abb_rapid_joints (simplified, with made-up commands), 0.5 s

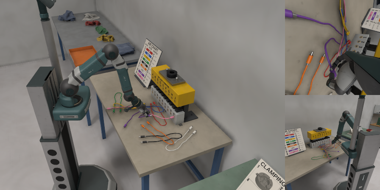R joints -16 48 122 -30 -86, 559 111 899, 63 -44 -64, 19 88 -43, 1, tips 16 34 106, 20 57 107, 7 45 62. Torso joints 749. Base. Camera 516 -1315 2060, 0 83 -56, 100 0 -1
MoveAbsJ [-16.2,47.6,122.3,-29.7,-86.1], v10, fine, tool0;
g_MoveTo 1.4;
Set_thumb [16.2,34.5,105.6];
Set_index [20.2,57.2,107.4];
Set_middle [6.8,44.6,62.3];
Set_torso [749.1];
Set_base [0.0,0.0,0.0];

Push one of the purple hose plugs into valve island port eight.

MoveAbsJ [-17.5,57.0,90.9,4.2,-113.8], v300, fine, tool0;
g_MoveTo 0.0;
Set_thumb [21.3,54.5,93.5];
Set_index [22.8,38.0,94.2];
Set_middle [6.9,44.7,62.3];
Set_base [0.3,0.0,0.0];
